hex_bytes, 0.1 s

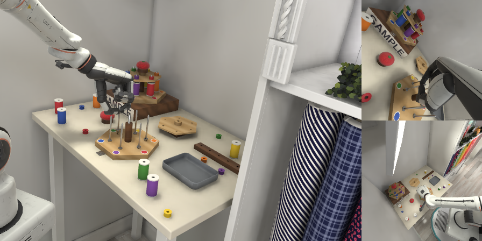R -144 491 1100, 33 93 -18, 72 -12 68, 0, tips 25 55 154, 27 77 156, 9 64 89, -15 60 80, -31 59 73. Camera 587, 5 41 91, 99 -12 0

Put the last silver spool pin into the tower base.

8057FC81B800800800FED800800800800800800800800800800800800800800800
